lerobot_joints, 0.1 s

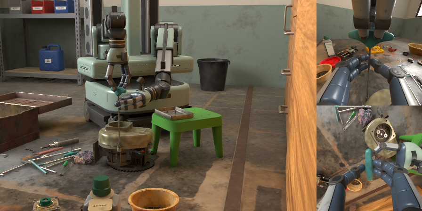R joints 18 96 198 0 -96 -127, 634 -359 346, 0 0 -100, -32 95 0, 16, tips 0 -18 145, 12 16 147, -12 15 147. L joints -31 69 201 106 -41 -26, 632 -353 276, 34 -93 -11, -94 -34 0, 0, tips 0 9 146, 12 -8 147, -12 -9 147. Torso joints 18. Camera 1989 -900 585, -87 45 -21, 46 89 0
{"right_j1.pos": 18.0, "right_j2.pos": 96.0, "right_j3.pos": 197.6, "right_j4.pos": 0.1, "right_j5.pos": -96.1, "right_j6.pos": -126.6, "right_grip.pos": 13, "right_thumb_x.pos": 0.0, "right_thumb_y.pos": -17.7, "right_thumb_z.pos": 145.4, "right_index_x.pos": 11.5, "right_index_y.pos": 15.6, "right_index_z.pos": 146.5, "right_middle_x.pos": -11.5, "right_middle_y.pos": 15.2, "right_middle_z.pos": 146.8, "left_j1.pos": -30.6, "left_j2.pos": 68.8, "left_j3.pos": 200.9, "left_j4.pos": 105.9, "left_j5.pos": -41.0, "left_j6.pos": -25.6, "left_grip.pos": 0, "left_thumb_x.pos": 0.0, "left_thumb_y.pos": 9.1, "left_thumb_z.pos": 145.8, "left_index_x.pos": 11.5, "left_index_y.pos": -8.4, "left_index_z.pos": 146.8, "left_middle_x.pos": -11.5, "left_middle_y.pos": -8.6, "left_middle_z.pos": 146.5, "t1.pos": 17.6}

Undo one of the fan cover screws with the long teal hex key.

{"right_j1.pos": 18.1, "right_j2.pos": 97.5, "right_j3.pos": 199.7, "right_j4.pos": 0.2, "right_j5.pos": -97.7, "right_j6.pos": -117.1, "right_grip.pos": 20, "right_thumb_x.pos": 0.0, "right_thumb_y.pos": -22.0, "right_thumb_z.pos": 145.5, "right_index_x.pos": 11.5, "right_index_y.pos": 20.5, "right_index_z.pos": 146.7, "right_middle_x.pos": -11.5, "right_middle_y.pos": 21.1, "right_middle_z.pos": 146.9, "left_j1.pos": -30.6, "left_j2.pos": 68.8, "left_j3.pos": 200.9, "left_j4.pos": 105.9, "left_j5.pos": -41.0, "left_j6.pos": -25.7, "left_grip.pos": 0, "left_thumb_x.pos": 0.0, "left_thumb_y.pos": 1.8, "left_thumb_z.pos": 142.8, "left_index_x.pos": 11.5, "left_index_y.pos": -3.5, "left_index_z.pos": 144.7, "left_middle_x.pos": -11.5, "left_middle_y.pos": -4.8, "left_middle_z.pos": 145.1, "t1.pos": 17.6}
